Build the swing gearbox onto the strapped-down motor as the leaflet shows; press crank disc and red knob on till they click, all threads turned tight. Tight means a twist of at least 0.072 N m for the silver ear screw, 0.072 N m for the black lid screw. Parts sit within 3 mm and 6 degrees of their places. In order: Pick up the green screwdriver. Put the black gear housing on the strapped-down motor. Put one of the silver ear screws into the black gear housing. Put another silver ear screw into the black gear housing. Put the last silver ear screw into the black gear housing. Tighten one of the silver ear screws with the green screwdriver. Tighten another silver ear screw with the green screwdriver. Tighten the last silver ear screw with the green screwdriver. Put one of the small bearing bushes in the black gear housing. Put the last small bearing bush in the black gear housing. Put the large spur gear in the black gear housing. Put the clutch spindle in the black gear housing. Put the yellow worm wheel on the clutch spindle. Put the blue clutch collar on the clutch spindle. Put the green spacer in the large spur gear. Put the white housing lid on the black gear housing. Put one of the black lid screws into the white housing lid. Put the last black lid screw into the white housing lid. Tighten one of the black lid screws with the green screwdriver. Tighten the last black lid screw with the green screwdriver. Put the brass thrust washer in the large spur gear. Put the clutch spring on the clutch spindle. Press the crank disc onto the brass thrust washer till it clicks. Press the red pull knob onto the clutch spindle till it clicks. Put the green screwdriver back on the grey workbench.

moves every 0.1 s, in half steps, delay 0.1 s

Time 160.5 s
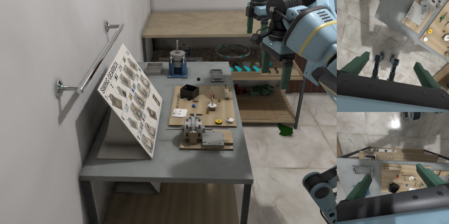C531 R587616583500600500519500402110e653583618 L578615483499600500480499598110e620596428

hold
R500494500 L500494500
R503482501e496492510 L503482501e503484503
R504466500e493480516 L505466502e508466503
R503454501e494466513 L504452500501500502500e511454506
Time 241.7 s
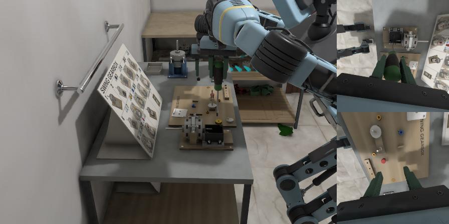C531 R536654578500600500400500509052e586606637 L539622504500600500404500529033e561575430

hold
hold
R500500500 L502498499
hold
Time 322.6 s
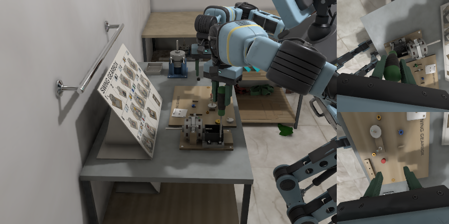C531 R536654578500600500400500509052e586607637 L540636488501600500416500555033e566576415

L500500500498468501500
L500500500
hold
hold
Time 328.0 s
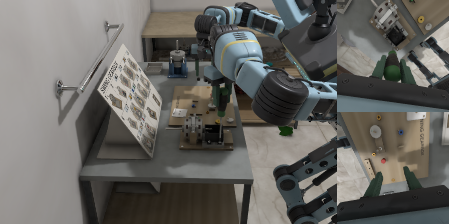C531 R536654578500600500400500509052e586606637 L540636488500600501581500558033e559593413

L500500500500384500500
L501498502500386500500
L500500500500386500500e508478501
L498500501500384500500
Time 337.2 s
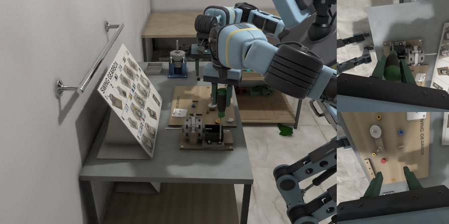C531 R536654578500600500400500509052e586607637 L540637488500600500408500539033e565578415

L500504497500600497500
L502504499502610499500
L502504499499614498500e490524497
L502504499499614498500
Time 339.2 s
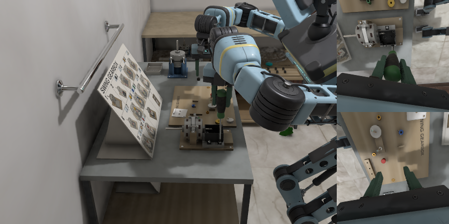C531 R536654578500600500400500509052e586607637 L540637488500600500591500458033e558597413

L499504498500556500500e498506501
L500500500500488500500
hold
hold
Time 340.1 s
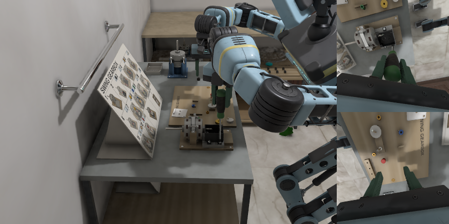C531 R536654578500600500400500509052e586607637 L540637488500600500585500447033e558598413

hold
hold
L500504500498510501500
L500504500498518501500
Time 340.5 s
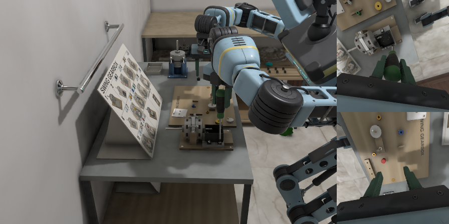C531 R536654578500600500400500509052e586607637 L540637488500600500576500435033e557599413

L499504498500514500500
L499504498
hold
L500504500498502501500
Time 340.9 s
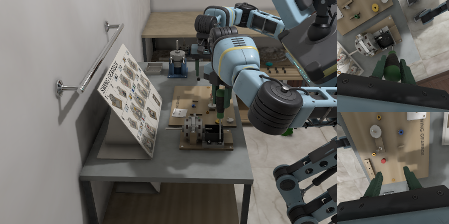C531 R536654578500600500400500509052e586607637 L540637487500600501570500429033e557599413

hold
hold
L499504498500510500500
L499504498500518500500
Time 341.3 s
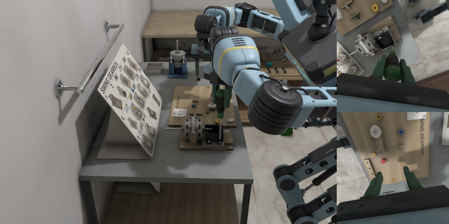C531 R536654578500600500400500509052e586607637 L540637488500600500570500429033e557599413

L499504498500514500500
hold
hold
L496496501
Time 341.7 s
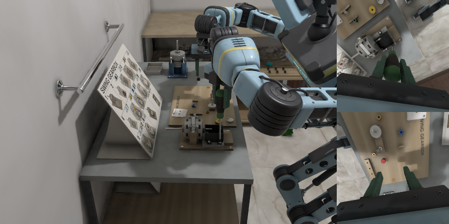C531 R536654578500600500400500509052e586607637 L540637487500600501564500423033e557600413

L493490500498494501500
L493488500498456501500e502484503
L493488500498412504500e506476498
L493494500498392501500e506478498
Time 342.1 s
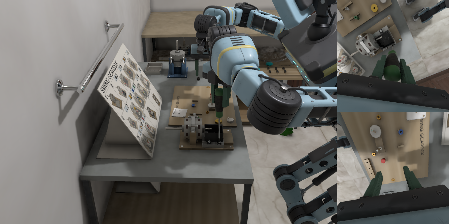C531 R536654578500600500400500509052e586607637 L539637488501600500568499426033e557598414

L493494500500388500500
L493492500500388500500e505478504
L494492502498390501500e507474503
L496490501498390501500e507476503
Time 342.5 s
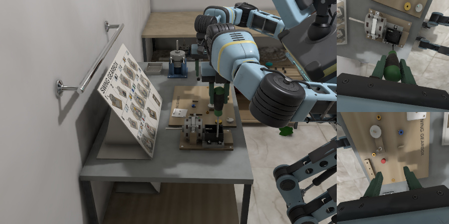C531 R536654578500600500400500509052e586607637 L537635488500600500600500507033e558594414

L496492501500390500500e509476499
L491496501500390500500e507478503
L491498501498388501500e505482504
L491500501498390501500e506480505
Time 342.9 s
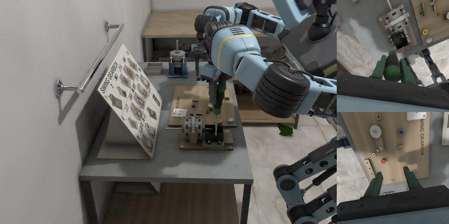C531 R536654578500600500400500509052e586607637 L536633488500600500570500571033e560589415

L490500502500388500500e508478504
L490500502500388500500e506480505
L491502501498388501500e506480505
L491502501498390501500e506480508
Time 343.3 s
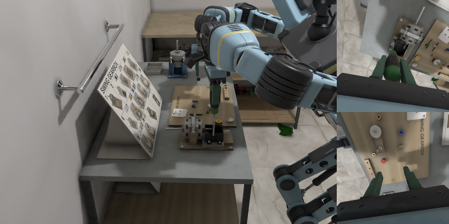C531 R536654578500600500400500509052e586607637 L534633488500600500484500599033e561584416

L490502502498392501500e507480507
L490500502500390503500e507480507
L491500501501396502500e507480507
L493500500500436500500e505486507
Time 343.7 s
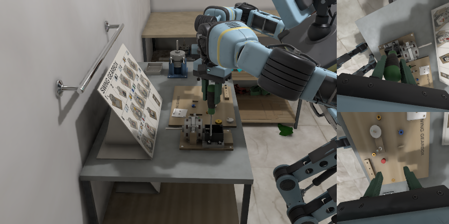C531 R536654578500600500400500509052e586607637 L532634489500600500417500555033e563580418

L497500500500476500500
hold
hold
L500504500
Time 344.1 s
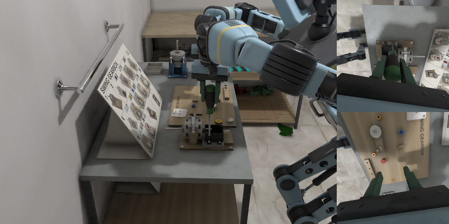C531 R536654578500600500400500509052e586607637 L531634489500600500404500529033e563578418

L500508500
L500512500499500498500
L500514500
hold
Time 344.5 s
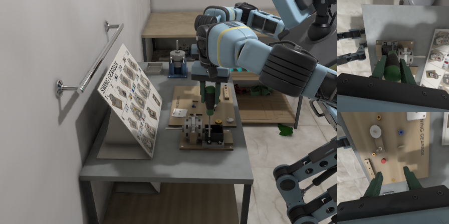C531 R536654578500600500400500509052e586607637 L531636489500600500404500529033e563579418

hold
L500506500
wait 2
L502506499500548500500
L502506499502596499500e491522494
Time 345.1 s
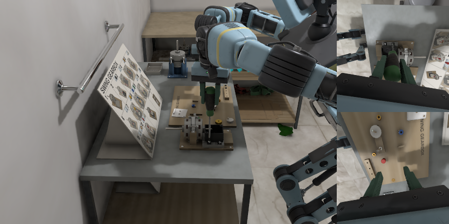C531 R536654578500600500400500509052e586607637 L531636489500600500404500529033e563579418

L500506497502616499500
L500504500502618499500e491524494
L500504500502616499500
L500504500502616499500
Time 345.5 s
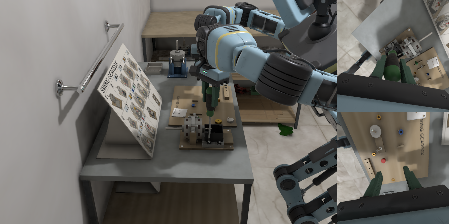C531 R536654578500600500400500509052e586607637 L531636489500600500452500588033e561584417

L499504498502618499500e492524496
L499504498502616499500
L499504498502618499500e493520497
L499504498502616499500
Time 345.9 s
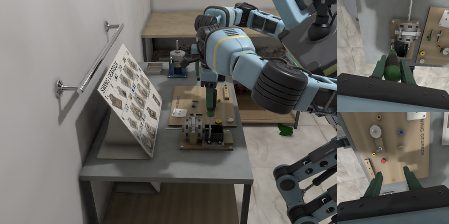C531 R536654578500600500400500509052e586607637 L531636489500600500526500597033e559589417

L500504500502618499500
L500504500500618500500e494520499
L500504500500616500500
L499504498502616499500e494520499
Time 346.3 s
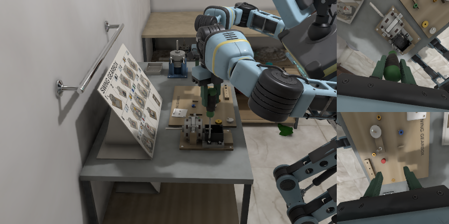C531 R536654578500600500400500509052e586607637 L531636489500600500594500533033e558593416

L497504500500618497500
L497504500500618497500e496516501
L500504500502616499500
L500504500502616499500
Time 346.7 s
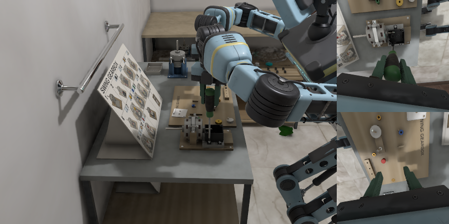C531 R536654578500600500400500509052e586607637 L531636489500600500586500450033e556596417

L500504500502616499500e496518501
L500504500502618499500
L500506500502618499500e497514500
L500506500500608497500
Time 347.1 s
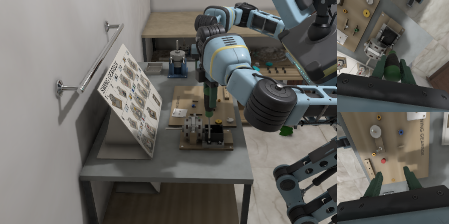C531 R536654578500600500400500509052e586607637 L531636489500600500518500402033e556600417

L500506500499568498500
L500504500500528500500
hold
hold
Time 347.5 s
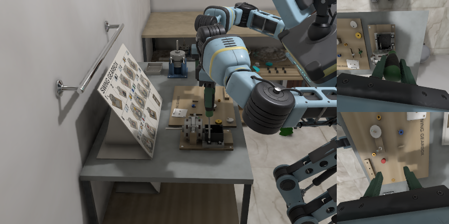C531 R536654578500600500400500509052e586607637 L531636489500600500466500406033e555602418

L500498500e503488498
L500490500500492500500e506474498
L499490498500452500500e509466496
L500494497500408500500e508472497
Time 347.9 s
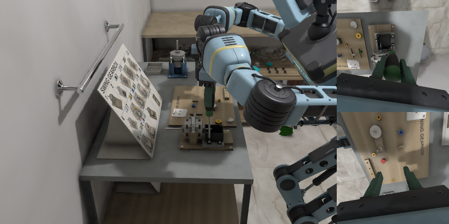C531 R536654578500600500400500509052e586607637 L531636489500600500468500405033e556599417

L502496499498388501500
L500500500498386501500e504486499
L500500500498384501500
L500498500500384500500e506482498
